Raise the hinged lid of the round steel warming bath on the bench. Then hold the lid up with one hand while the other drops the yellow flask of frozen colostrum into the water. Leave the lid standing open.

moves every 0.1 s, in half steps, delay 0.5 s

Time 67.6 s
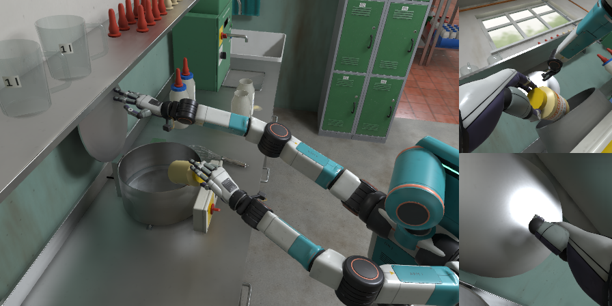C536 R414677545430569519434428519042t552587565i525633601m503655590r484635601l464617586e543684527 L484693482431546556536589471044t505468624i522410622m503409623r486377610l467389592e584696391

Ri499497504m501493509
Rm500495507 L500498500t512487496i500492498m500490500
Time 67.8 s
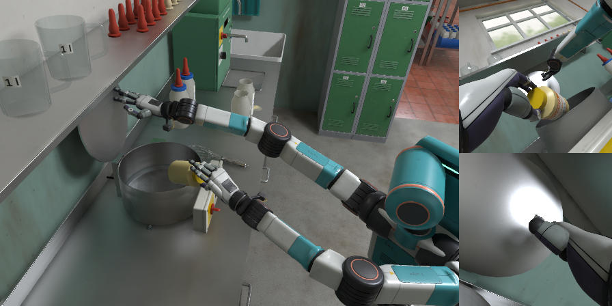C536 R415677545431570519433428519043t552587565i525633600m504656588r484635601l464617586e543684526 L484693482431545556535589472044t505468624i522410622m503409623r486377610l467389592e584697391

Rt499500500i499498503m499495506 Lt521515500i501489497m500482498
Rm498494506 Lt521516499m500482497
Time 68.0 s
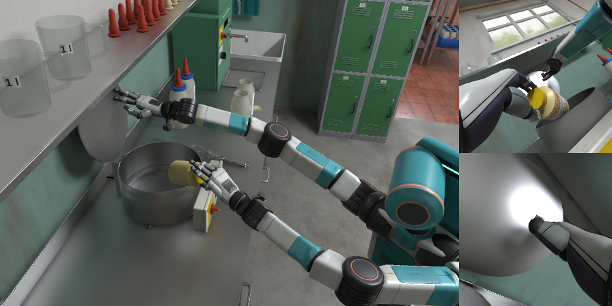C536 R415677545431570519433428519043t552587565i526636598m505654591r484635601l464617586e543683527 L484693482431545556535589472044t505468624i522410622m503409623r486377610l467389592e584697391

Ri500499501m497495506 Lt516516499i502492497m500482496
Rm497498501 L498504501497500497500t497506499i501487495m500483494
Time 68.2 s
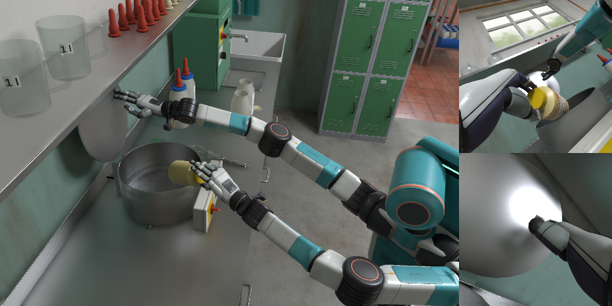C536 R415676545430569519433428519042t553587565i526637596m506650596r484635601l464617586e543683527 L485693482431545556535589472044t505468624i522410622m503409623r486377610l467389592e584697391

Rm498498502 Lt489501500i501485494m501486495
Rm499502497 Lt487499500i500484493m501489496
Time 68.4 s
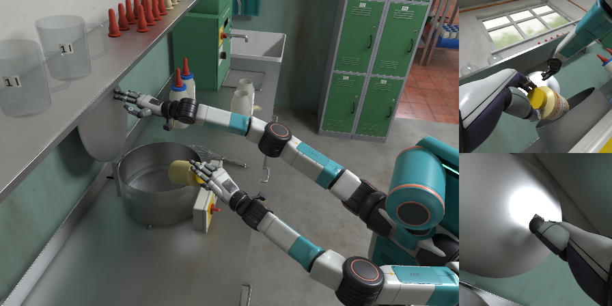C536 R415676545430569519434427519040t553588565i526635599m506650597r484635601l464617586e543684527 L485693482431545556535589472045t506468624i522409622m503408624r486377610l467389592e584697391

Rm500504493 Li500487492m501493497
Rm501503495 Lt496500500m500494498
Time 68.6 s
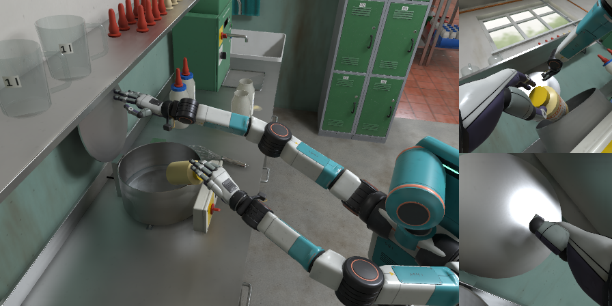C536 R415676545430569519434427519039t552588565i525634600m505650597r484635601l464617586e543684527 L485693482431545556535589472068t524479623i523399620m503392621r486377610l467389592e584697391

Rm502500499
Rm503496505 Lt499500500
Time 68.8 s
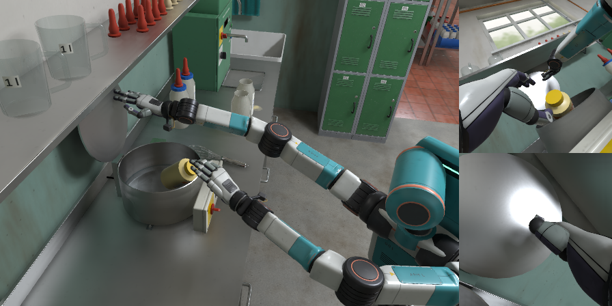C536 R415676544430569519434427518039t552588565i525633600m503650597r484635601l464617586e543684527 L485693482431546556536589471080t524481623i524392617m503382618r486377610l467389592e584696391

Rm502495508
hold
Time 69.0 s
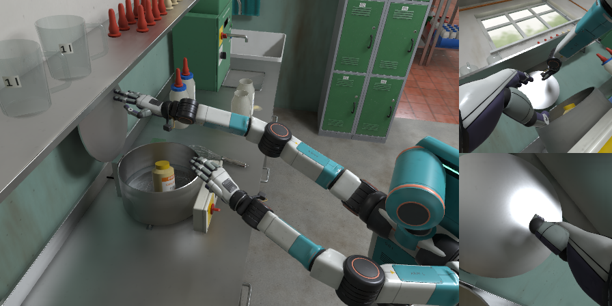C536 R415676544430569519434428518040t552588565i525633600m503651596r484635601l464617586e543684527 L485693482431546556536589471086t517481623i524384614m504376616r486377610l467389592e584696391

Rm501495507
Rm500492509
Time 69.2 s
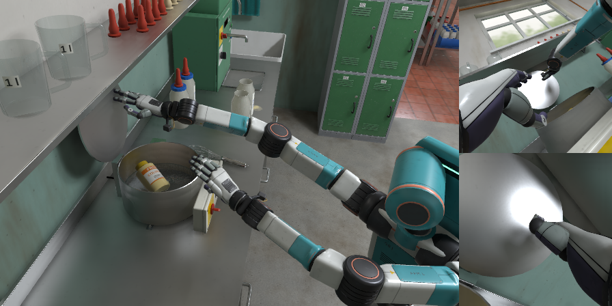C536 R415677545431569519433428518041t552588565i525633600m504653592r484635601l464617586e543684527 L484693482431546556536589471091t514481623i524377609m504373615r486377610l467389592e584696391

Rt501500501 L500500500
Rt502500501m499494507
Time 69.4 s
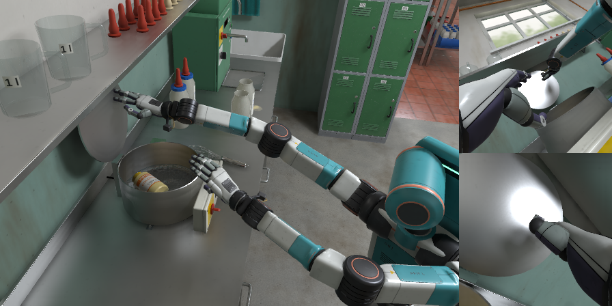C536 R415677545431569519433428519040t552588565i525633600m505652593r484635601l464617586e543684527 L484693482431546556536589471093t513481623i524376608m504370614r486377610l467389592e584696391

Rt501500500m499494506
Rt499500500m499495505
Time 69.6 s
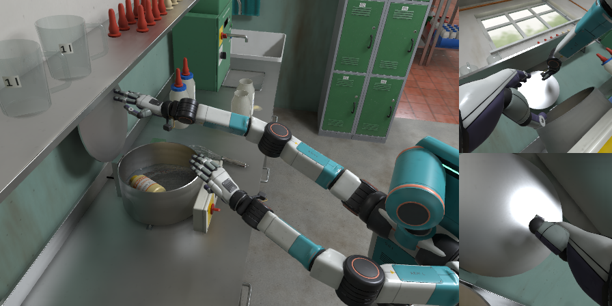C536 R415676545430569519433428519040t552588565i525633600m505651595r484635601l464617586e543684527 L485693482431546556536589471093t513481623i524376608m504370614r486377610l467389592e584696391

Rm500496503
Rm501496504
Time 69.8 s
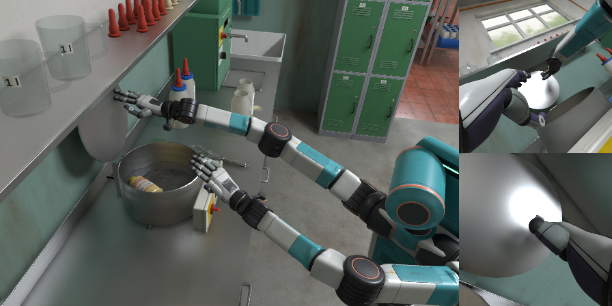C536 R415676545430569519434428519039t552588565i525633600m505651596r484635601l464617586e543684527 L485693482431546556536589471093t513481623i524376608m504370614r486377610l467389592e584696391

R513506500 L507496496t502527500i497520511m500523509r502519509l504507505
R539504496m502496505 L525486486t500529499m500522509r502516509
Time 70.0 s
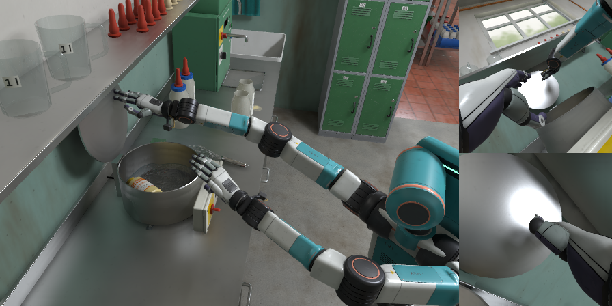C536 R415676545430569519434427519039t553588566i525633600m504650597r484635601l464617586e543684527 L485693482431546556536589471093t513481623i524376608m504370614r486377610l467389592e584696391

R564496493m502496505 L546476474t502525499m500519507r502514507
R583488487m500502499 L561470464t503511498i499507503m500508501r501505502l502504503e524458430
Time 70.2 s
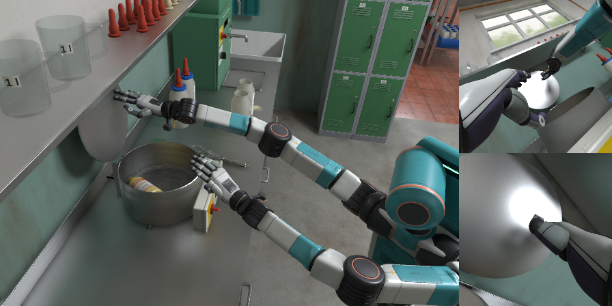C536 R415676544430569519434427518039t553588566i525633600m504649597r484635601l464617586e543684527 L485693482431546556536589471093t513481623i524376608m504370614r486377610l467389592e584696391

R591486483m499504496 L566468460m500504500r500502501
R591488486 L564468461t500501500
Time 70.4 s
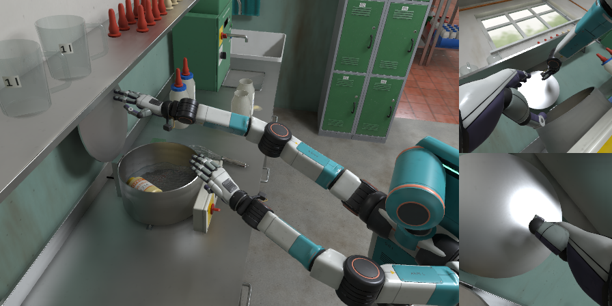C536 R415676545430569519434427518039t552588566i525633600m504650596r484635601l464617586e543684527 L485693482431546556536589471093t513481623i524376608m504370614r486377610l467389592e584696391

R583490490m499502497 L560472465t499500500
R566492491 L549476471
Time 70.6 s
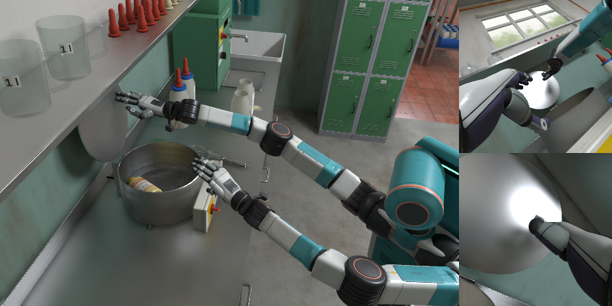C536 R418677544431570519433428519037t552588566i525633600m505646600r484635601l464617586e547685532 L487692481431546556536589471093t514499624i522390616m504386621r487389617l470394595e585692388

R542496494 L531484481
R519498497 L512492492
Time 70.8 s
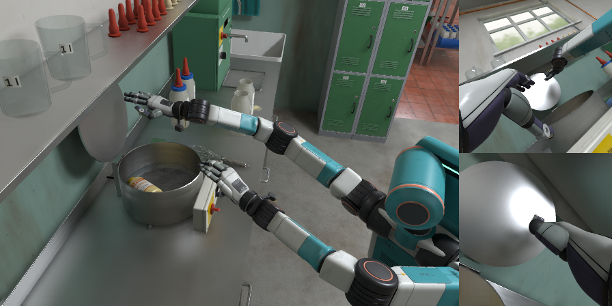C536 R427676543431570519433428519037t552588566i525633600m506645602r484635601l464617586e552691541 L493689477431546556536589471093t515509623i521396619m504393623r488394619l471396597e587687381

Rm500500499
L500500500
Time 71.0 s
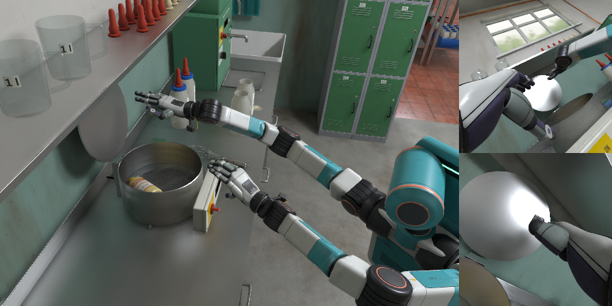C536 R437675541431570519433428519039t552588566i525633600m505649598r484635601l464617586e556700546 L501686472431546556536589471093t516510622i521397619m504395623r488394619l472398598e591682373

hold
hold
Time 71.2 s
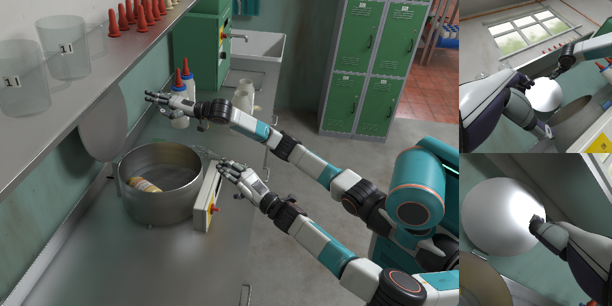C536 R445674540431570519433428519039t552588566i525633600m504650597r484635601l464617586e558706548 L506683469431546556536589471093t516510622i521397619m504395623r487394620l472398598e594678368

hold
hold
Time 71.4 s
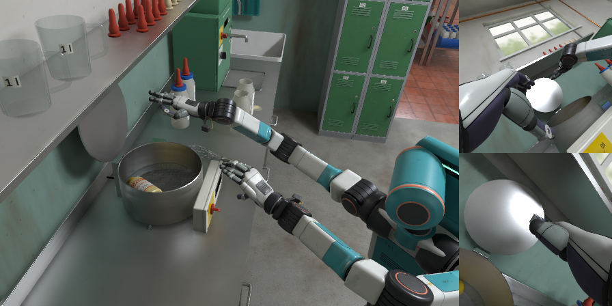C536 R447673540431570519432429519039t552588566i525633600m504650597r484635601l464617586e559707549 L508682468431546556536589471093t516510622i521397619m504395623r487394620l472398598e596677367

hold
hold
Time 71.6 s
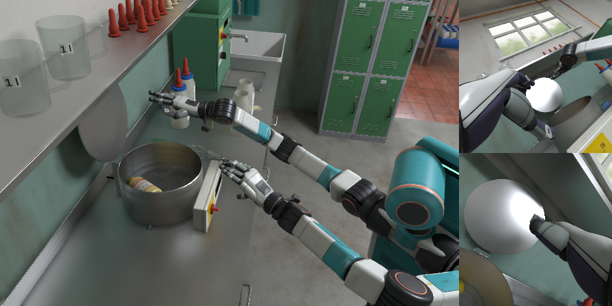C536 R447674540431570519432429519039t552588566i525633600m504650597r484635601l464617586e559707549 L508682468431546556536589471093t515510622i521397619m504395623r487394620l472398598e595677367

hold
hold
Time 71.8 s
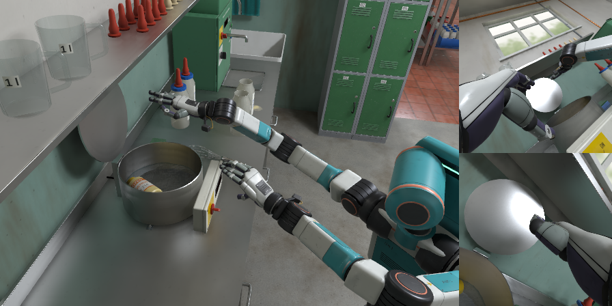C536 R447674540431570519432429519039t552588566i525633600m504650597r484635601l464617586e559707549 L508682468431546556536589471093t515510622i521397619m504395623r487394620l472398598e595677367

hold
hold
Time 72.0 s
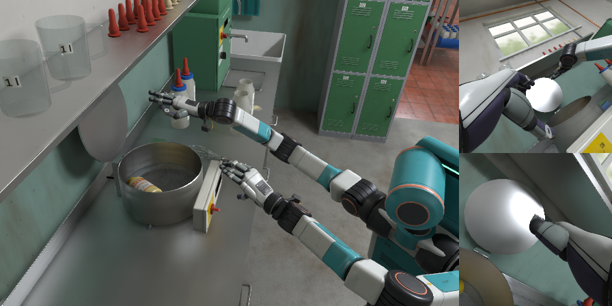C536 R447674540431570519432429519039t552588566i525633600m504650597r484635601l464617586e559707549 L508682468431546556536589471093t515510622i521397619m504395623r487394620l472398598e595677367

hold
hold
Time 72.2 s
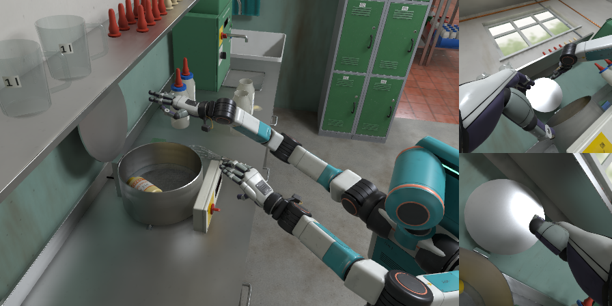C536 R447674540431570519432429519039t552588566i525633600m504650597r484635601l464617586e559707549 L508682468431546556536589471093t515510622i521397619m504395623r487394620l472398598e595677367

hold
hold
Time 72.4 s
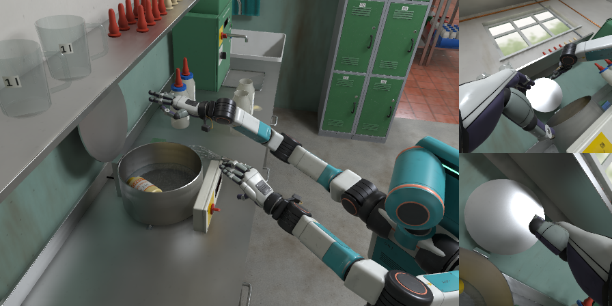C536 R447674540431570519432429519039t552588566i525633600m504650597r484635601l464617586e559707549 L508682468431546556536589471093t515510622i521397619m504395623r487394620l472398598e595677367

hold
hold
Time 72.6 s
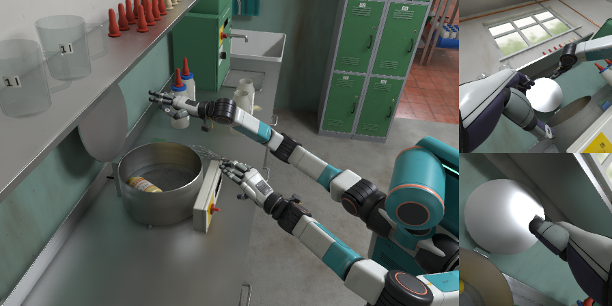C536 R447674540431570519432429519039t552588566i525633600m504650597r484635601l464617586e559707549 L508682468431546556536589471093t515510622i521397619m504395623r487394620l472398598e595677367

hold
hold
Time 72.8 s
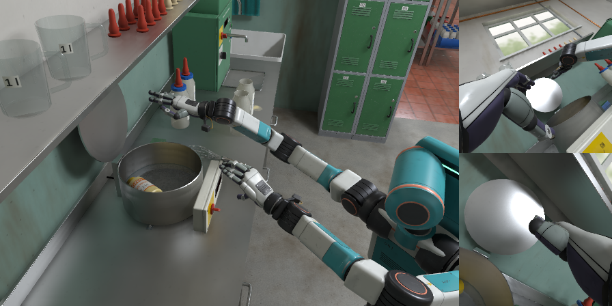C536 R447674540431570519432429519039t552588566i525633600m504650597r484635601l464617586e559707549 L508682468431546556536589471093t515510622i521397619m504395623r487394620l472398598e595677367

done
